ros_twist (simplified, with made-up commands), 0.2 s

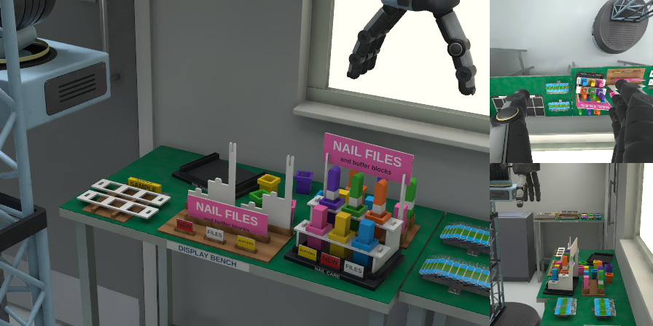R 399 -566 1246, 0 0 -100, 0 100 0, 152, tips 0 -91 176, 30 88 178, 0 88 178, -30 88 178. Camera -756 -957 1605, 78 48 -41, 53 -85 2

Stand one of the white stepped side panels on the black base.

twist: {linear: {x: 0.028, y: 0.089, z: 0.035}, angular: {x: 0.00, y: 0.00, z: 0.00}}
gripper: {position: 0.140}
thumb: {thumb_x: 0.000, thumb_y: 0.034, thumb_z: 0.001}
index: {index_x: 0.000, index_y: -0.035, index_z: 0.001}
middle: {middle_x: 0.000, middle_y: -0.035, middle_z: 0.001}
ring: {ring_x: 0.000, ring_y: -0.035, ring_z: 0.001}
